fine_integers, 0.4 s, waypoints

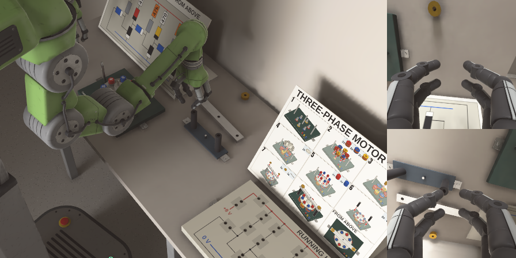R 497 -234 896, 1 1 -100, -4 100 1, 24, tips 18 -20 147, 18 21 147, -18 20 147, -18 -20 146. L 481 277 891, 0 0 -100, 13 99 0, 36, tips 18 26 147, 18 -26 147, -18 -26 147, -18 26 147. Base. Camera -352 -910 2005, 52 41 -75, 62 -78 0
49741,-23432,89600,-621,31284,186,2415,1820,-1964,14685,1842,2051,14670,-1842,1957,14657,-1842,-1985,14649,48130,27748,89131,2118,31327,-23,3619,1827,2608,14703,1842,-2612,14712,-1842,-2613,14682,-1842,2594,14652,0,0,0

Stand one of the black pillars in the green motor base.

50169,-25123,87931,421,31423,5,2401,1819,-2005,14683,1842,2102,14666,-1842,1975,14665,-1842,-2007,14654,48092,27750,89139,2117,31333,-31,3615,1827,2612,14699,1842,-2621,14707,-1842,-2623,14677,-1842,2604,14646,-3,-8,-2
